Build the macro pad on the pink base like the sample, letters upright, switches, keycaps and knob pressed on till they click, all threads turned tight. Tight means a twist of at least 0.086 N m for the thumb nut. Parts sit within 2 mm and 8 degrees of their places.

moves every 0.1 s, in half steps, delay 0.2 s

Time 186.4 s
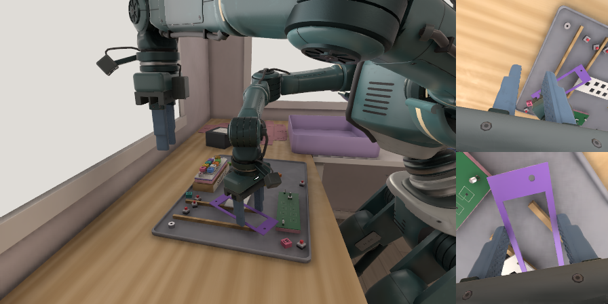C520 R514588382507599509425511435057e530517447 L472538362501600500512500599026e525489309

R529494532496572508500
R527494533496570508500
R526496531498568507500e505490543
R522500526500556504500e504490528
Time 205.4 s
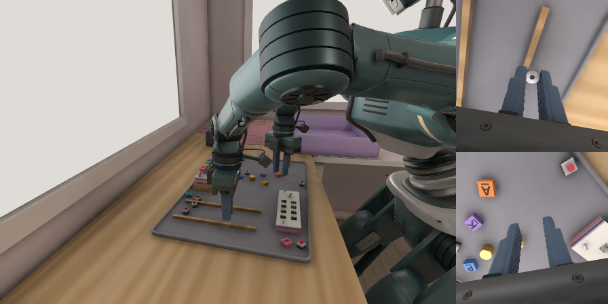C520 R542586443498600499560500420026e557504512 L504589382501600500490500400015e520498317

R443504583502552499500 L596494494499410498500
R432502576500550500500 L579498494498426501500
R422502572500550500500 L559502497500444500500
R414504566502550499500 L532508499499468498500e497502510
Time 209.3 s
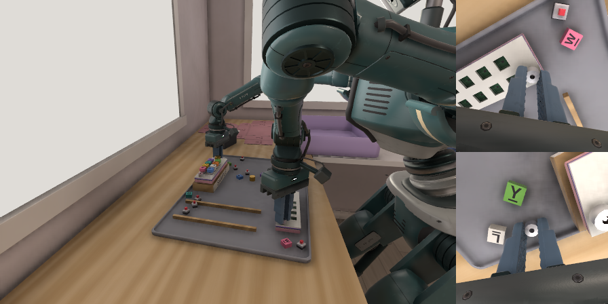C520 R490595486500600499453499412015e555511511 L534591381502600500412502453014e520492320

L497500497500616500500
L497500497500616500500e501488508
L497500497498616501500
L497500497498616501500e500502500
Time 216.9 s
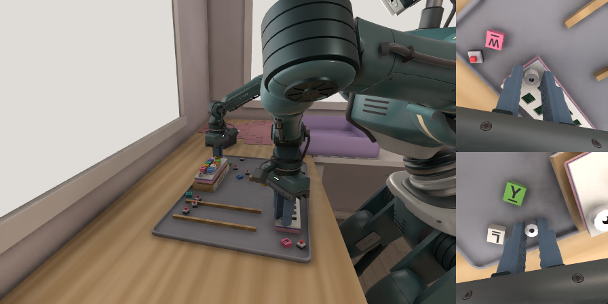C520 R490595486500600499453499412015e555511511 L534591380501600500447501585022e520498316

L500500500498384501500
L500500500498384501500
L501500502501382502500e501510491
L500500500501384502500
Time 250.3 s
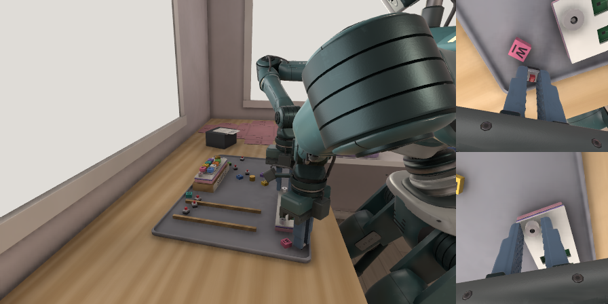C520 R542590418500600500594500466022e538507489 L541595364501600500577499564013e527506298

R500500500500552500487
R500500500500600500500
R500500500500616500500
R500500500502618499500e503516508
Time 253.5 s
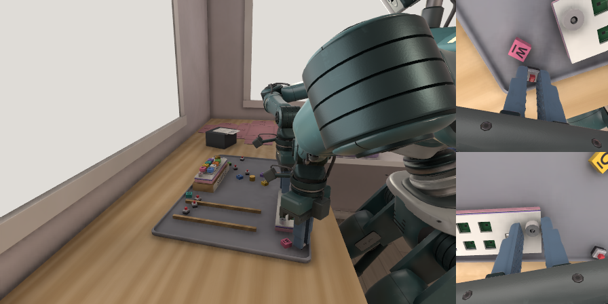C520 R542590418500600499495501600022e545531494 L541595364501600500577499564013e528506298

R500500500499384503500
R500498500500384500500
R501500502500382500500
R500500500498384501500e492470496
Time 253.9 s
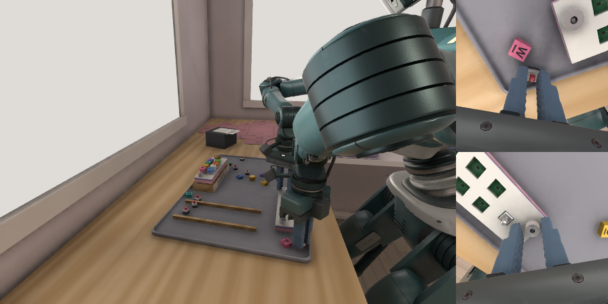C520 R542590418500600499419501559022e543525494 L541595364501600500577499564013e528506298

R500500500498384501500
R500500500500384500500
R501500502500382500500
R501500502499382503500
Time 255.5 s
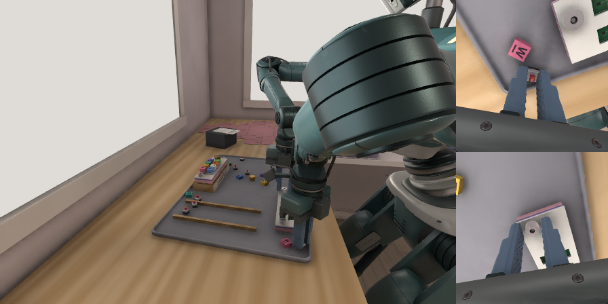C520 R542590419500600500594500466022e538508489 L541595364501600500577499564013e528506298

hold
hold
R500500500500550500487e501504502
R500500500502600499500
R500500500502616499500
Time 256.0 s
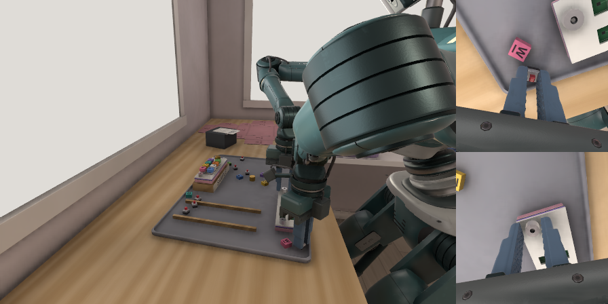C520 R542590418500600500595500468022e538507489 L541595364501600500577499564013e528506298

R500500500500618500500e504518505
R500500500500616500500
R500500500499616498500
R500500500499618498500
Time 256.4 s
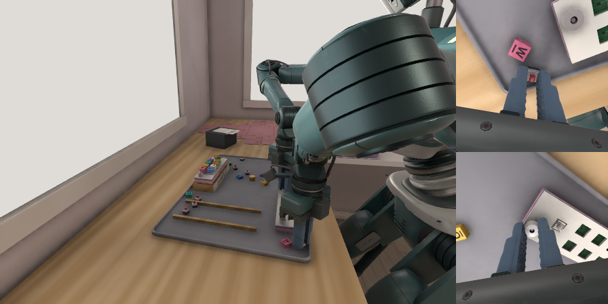C520 R542590418500600500541500409015e539511490 L541595364501600500577499564013e528506298

R500500500501618497500e505518507
R500500500502618499500
R500500500502618499500
R500500500500616500500
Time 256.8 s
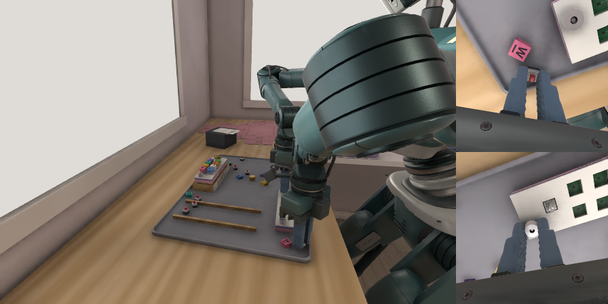C520 R542590418501600499454500411015e540516492 L541595364501600500577499564013e528506298

R500500500500618500500e507518506
R500500500501618497500
R500500500501618497500
R500500500499616498500
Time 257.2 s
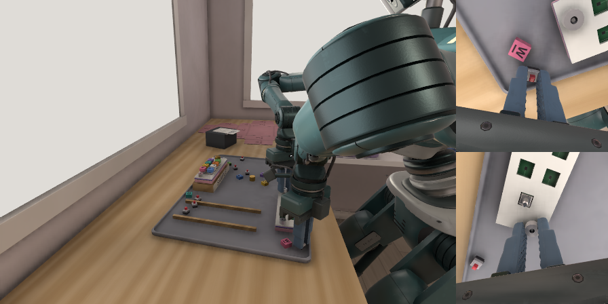C520 R542590418500600499402500480015e541520493 L541595364501600500577499564013e528506298

R500500500500616500500e507518506
R500500500502618499500
R500500500501618497500
R500500500499616498500
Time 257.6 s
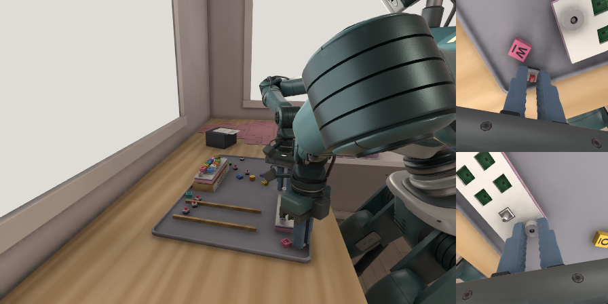C520 R542590418500600498423501564015e543525494 L541595364501600500577499564013e528506298

R500500500499616498500
R500500500501618497500e508524499
R500500500502618499500
R500500500502618499500
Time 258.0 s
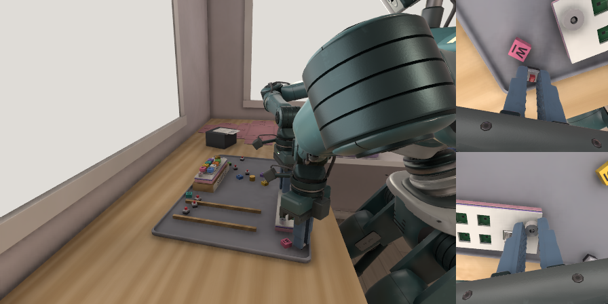C520 R542590418500600499502501600015e545532494 L541595364501600500577499564013e528506298

R500500500500600500510
R499500498500518500507e498498501
R500500500500430500500
R500500500500390500500
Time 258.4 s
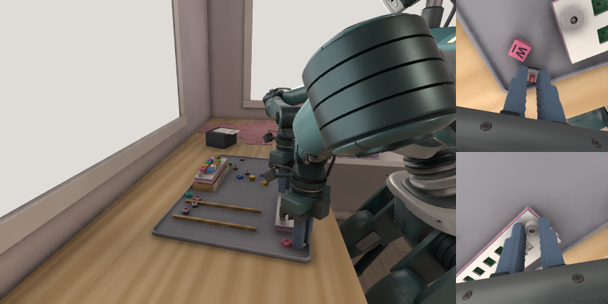C520 R542590418499600499576501565021e547537494 L541595364501600500577499564013e528506298

R502500499500382500500
R502500499498384501500
R500500500498384501500
R500500500500382500500e489468498
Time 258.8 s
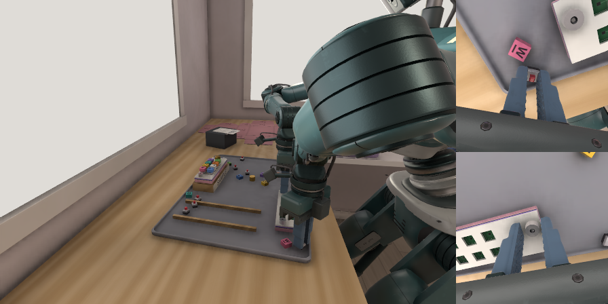C520 R542590418500600499518501598022e545532494 L541595364501600500577499564013e528506298

R500500500500384500500
R500500500498382501500
R500500500498384501500
R500500500499382503500
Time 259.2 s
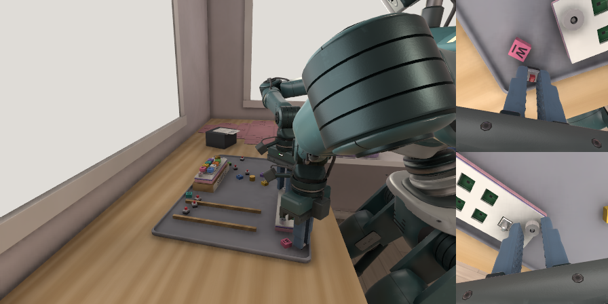C520 R542590418500600499434501575022e543526494 L541595364501600500577499564013e527506298

R500500500498382501500
R501500502500384500500e492472495
R500500500500382500500
R500498500498384501500
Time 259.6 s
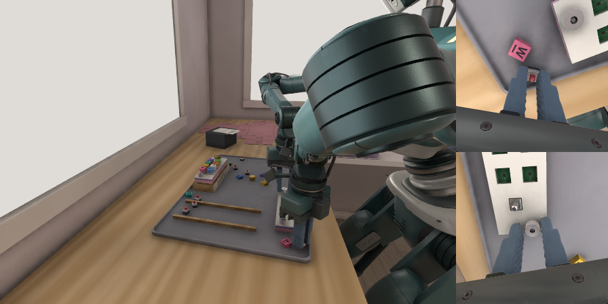C520 R542590418501600499400501496022e542522493 L541595364501600500577499564013e527506298

R500500500498384501500
R500500500499384503500
R500500500501384502500e492476490
R500500500500382500500
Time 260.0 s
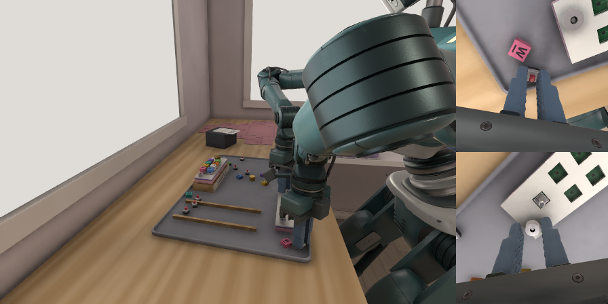C520 R542590418501600499441500419022e540516492 L541595364501600500577499564013e527506298

R498500501500384500500
R498500501498382501500
R500500500498382501500
R500500500500384500500e495476491
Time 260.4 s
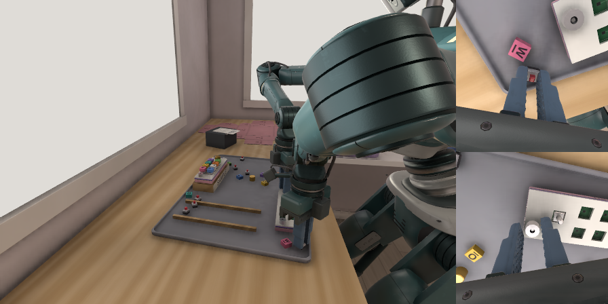C520 R542590419500600500526500403022e539512490 L541595364501600500577499564013e528506298

R500500500501392502500
R499500498500432500500
R500500500500476500500
hold
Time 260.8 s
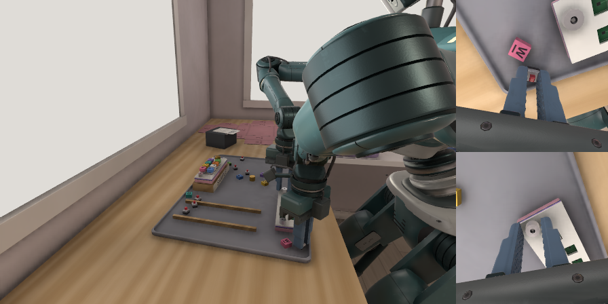C520 R542590419500600500591500458022e538507488 L541595364501600500577499564013e528506298

hold
R500500500500548500478
R500500500500596500500
R500500500499610498500e504514505
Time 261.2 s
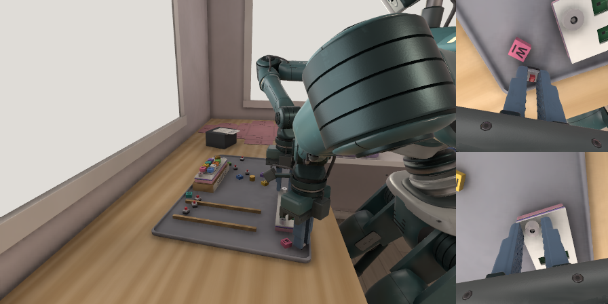C520 R542590419500600500595500468022e538507488 L541595364501600500577499564013e528506298

R500500500501610497500
R500500500502610499500
R500500500500610500500
R500500500500612500500
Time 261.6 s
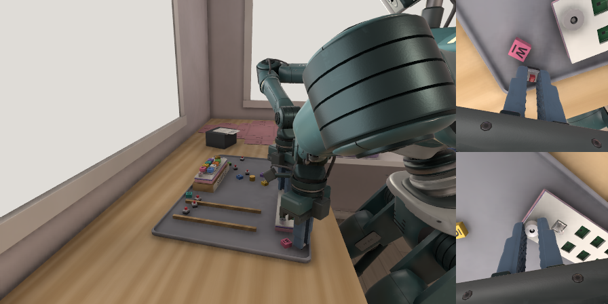C520 R542590418500600500545500410015e538510489 L541595364501600500577499564013e528506298

R500500500499606498500
R501500502499580498500
R501500502502552499500e501502502
R501500502502540499500
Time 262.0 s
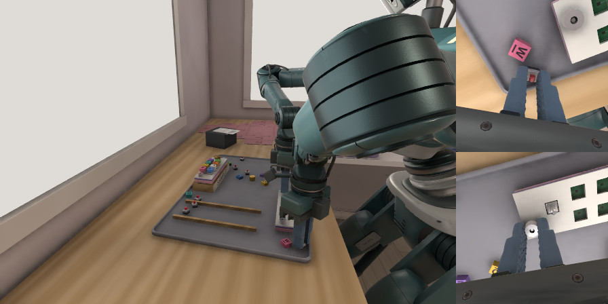C520 R542590418500600499464499407014e540515491 L541595364501600500577499564013e528506298

R501500502502536499500
R501500502502536499500
R501500502500542500500
R501500502502566499500
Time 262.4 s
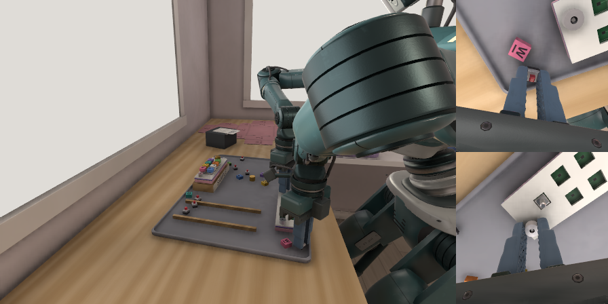C520 R542590418501600499434500425014e540516492 L541595364501600500577499564013e527506298

R501500502501594497500
R500500500501608497500e504514505
R500500500502612499500
R500500500502612499500
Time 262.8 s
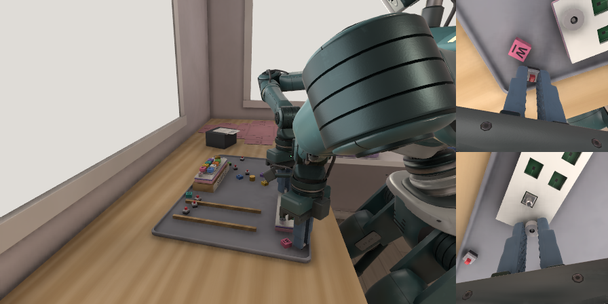C520 R542590418500600499406500467014e541520493 L541595364501600500577499564013e527506298

R500500500499610498500
R500500500499610498500
R500500500501612497500
R500500500501610497500e506520498
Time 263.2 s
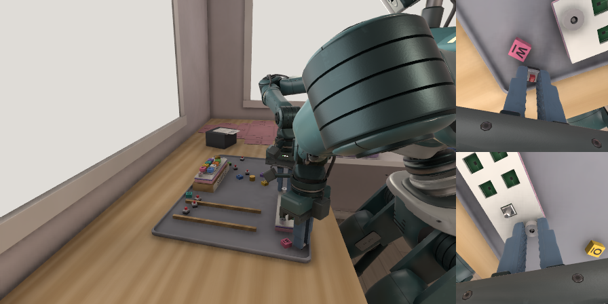C520 R542590418500600499413501549014e543524494 L541595364501600500577499564013e528506298

R500500500500610500500
R500500500500610500500
R500500500502608499500
R500500500502584499500
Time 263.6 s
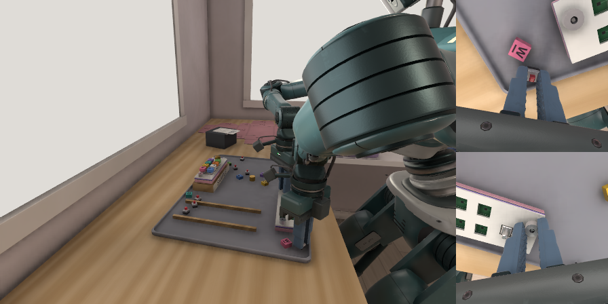C520 R542590418500600499479501598014e544530494 L541595364501600500577499564013e528506298

R500500500500558500500e503506501
R500500500499546498500
R500500500499544498500
R500500500500544500500
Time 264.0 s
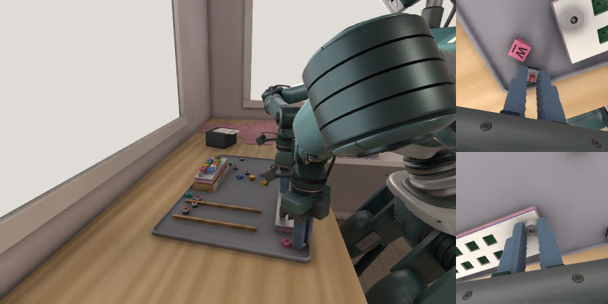C520 R542590418499600499542501591014e546534494 L541595364501600500577499564013e528506298

R500500500500544500500
R499500498500544500500
R499500498500544500500
R499500498500546500500
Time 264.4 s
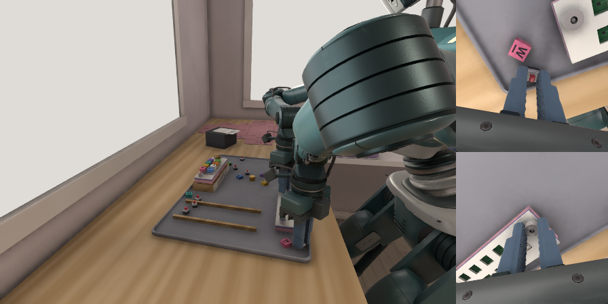C520 R542590418500600499570501571014e547536494 L541595364501600500577499564013e528506298

R500500500500534500510
R499500498500476500508
R499500498500416500500e487472500
R500500500500390500500
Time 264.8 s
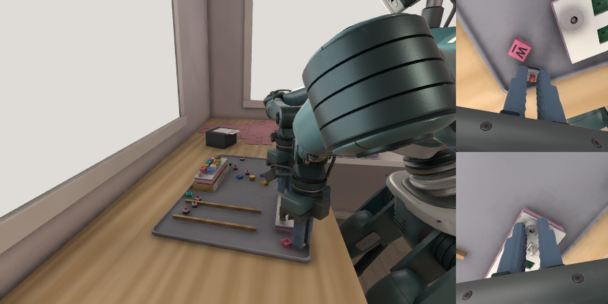C520 R542590418499600499589501546017e548539494 L541595364501600500577499564013e528506298

R500500500500384500500
R500500500498384501500
R500500500498386501500
R501500502499386503500
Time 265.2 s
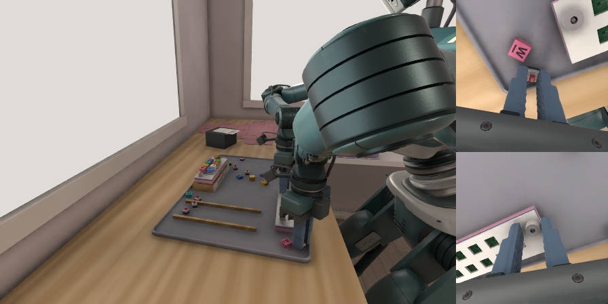C520 R542590418500600499534501594022e545533494 L541595364501600500577499564013e528506298

R502500499499384503500
R502500499500386500500e489468498
R500498500500394500500
R498500501500436500500
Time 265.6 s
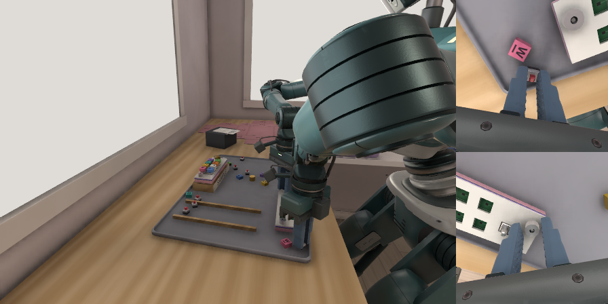C520 R542590418500600499449501586022e544528494 L541595364501600500577499564013e528506298

R500500500500478500500
hold
hold
R500500500500520500478
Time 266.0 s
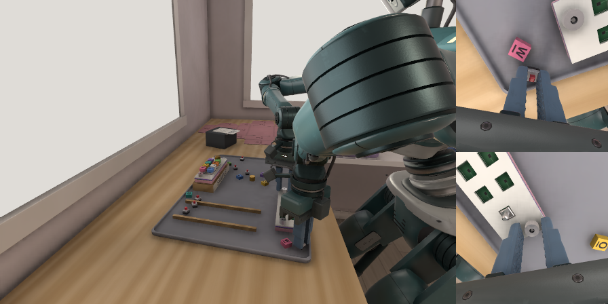C520 R542590418500600499413501550022e542524493 L541595364501600500577499564013e528506298

R500500500500540500500
R500500500500546500500
R500500500500544500500
R500500500500544500500
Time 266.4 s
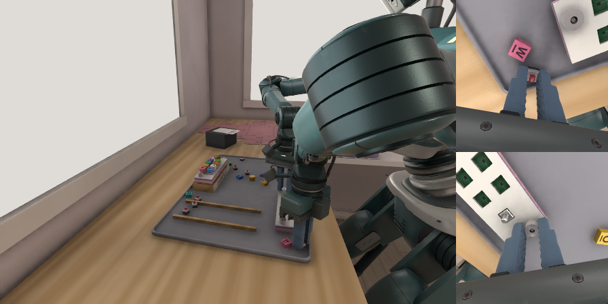C520 R542590418500600499422501562015e543525494 L541595364501600500577499564013e528506298

R500500500499546498500
R500500500499546498500
R500500500500544500500
R500500500500544500500
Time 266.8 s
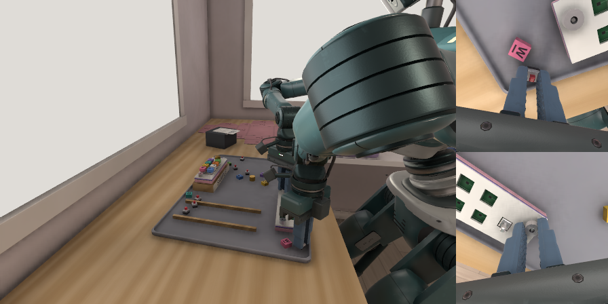C520 R542590418500600499448501585015e544528494 L541595364501600500577499564013e528506298

R500500500500544500500e502506499
R500500500500546500500
R500500500501546497500
R500500500501544497500
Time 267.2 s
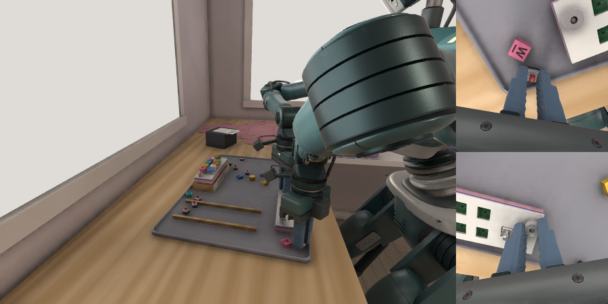C520 R542590418499600499479501598014e544530494 L541595364501600500577499564013e528506298

R500500500500544500500
R500500500500546500500
R500500500500546500500
R500500500500544500500e502504499
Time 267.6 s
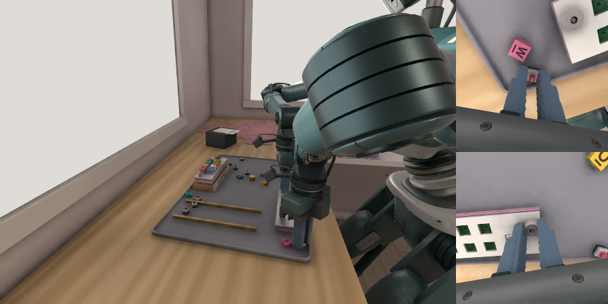C520 R542590418500600499514501599014e545532494 L541595364501600500577499564013e528506298

R500500500500544500500
R500500500500544500500
R500500500500546500500
R500500500500544500500
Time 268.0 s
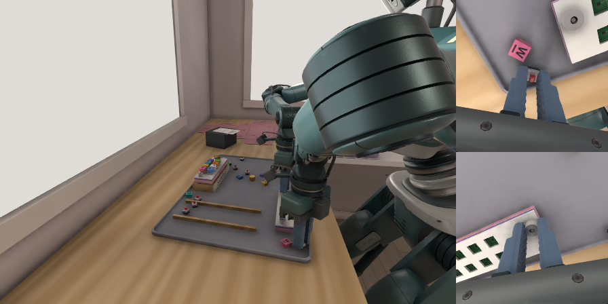C520 R542590418500600499547501588014e546534494 L541595364501600500577499564013e528506298

R500500500500544500500
R500500500499544498500
R500500500501544497500
R500500500502546499500
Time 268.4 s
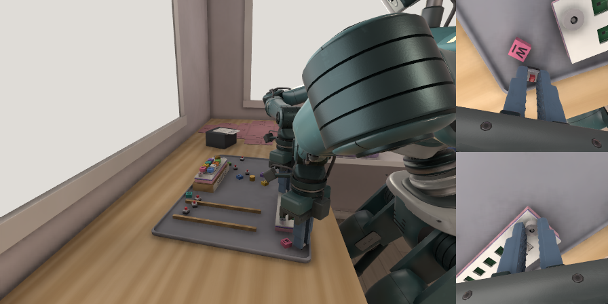C520 R542590418499600499575501567014e547537494 L541595364501600500577499564013e528506298

R500500500500534500510e499500498
R500500500500476500507
R500500500500416500500
R499500498498390501500
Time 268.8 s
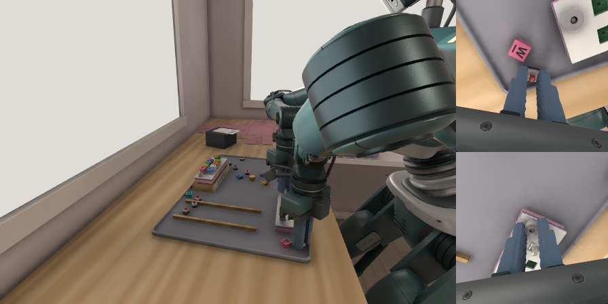C520 R542590418500600499592501540014e548538494 L541595364501600500577499564013e528506298

R499500498498386501500
R500500500500384500500
R500500500499386503500e489470500
R500500500499386503500
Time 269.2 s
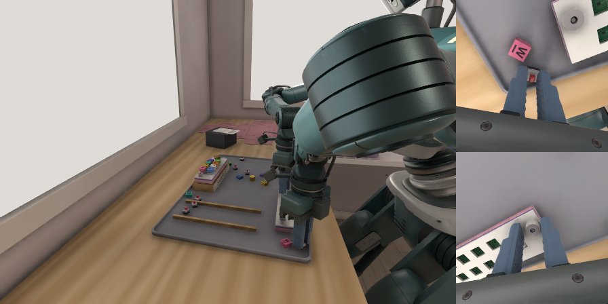C520 R542590418500600499540501592021e546534494 L541595364501600500577499564013e528506298

R500500500500386500500
R500500500500384500500
R500500500498392501500
R502500499498434501500
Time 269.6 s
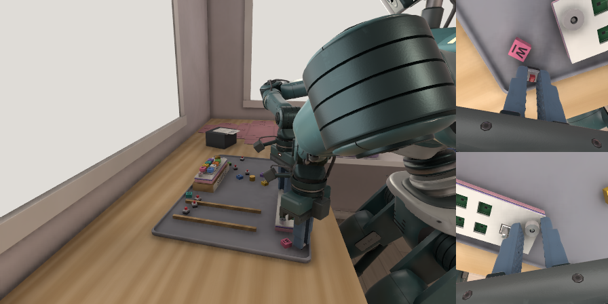C520 R542590418500600499456501590021e543528494 L541595364501600500577499564013e528506298

R500500500500478500500
R500500500
hold
R500500500500506500478
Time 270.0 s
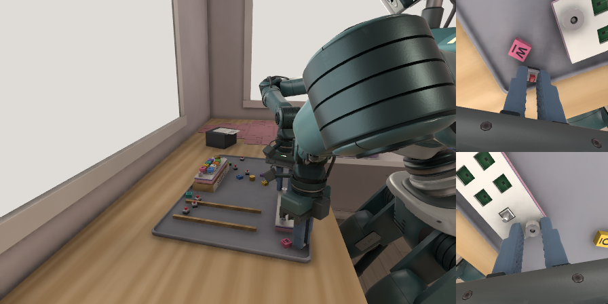C520 R542590418500600499417501555021e543525494 L541595364501600500577499564013e528506298

R500500500500532500500e500498500
R498498501500558500500
R500500500500570500500
R500500500500572500500
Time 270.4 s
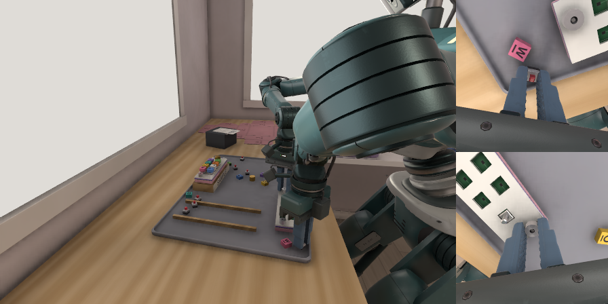C520 R542590418500600499423501564014e543525494 L541595364501600500577499564013e528506298

R500500500501570497500
R500500500501572497500
R500500500500572500500
R500498500500570500500
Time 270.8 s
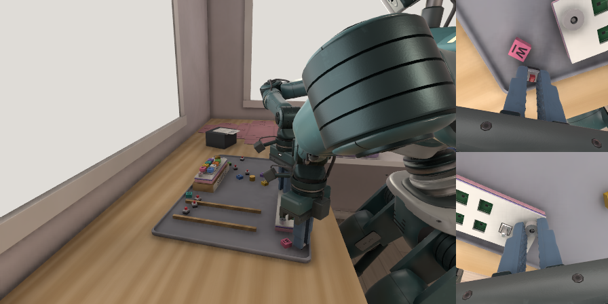C520 R542590418500600499467501594014e544529494 L541595364501600500577499564013e528506298

R500498500500572500500e504512500
R500498500500572500500
R500498500500572500500
R500498500499572498500
